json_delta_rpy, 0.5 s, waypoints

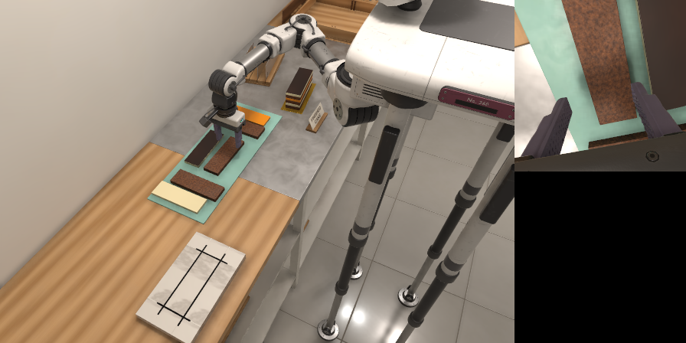R 601 116 75, 0 0 -100, 100 -3 0, 64. Base. Camera 46 905 984, 33 -58 -74, -88 -47 -2

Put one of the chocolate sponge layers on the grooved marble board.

{"arm": {"position": {"x": 10.8, "y": 9.7, "z": -33.4}, "rotation": {"roll": -0.3, "pitch": 0.2, "yaw": 0.7}}}
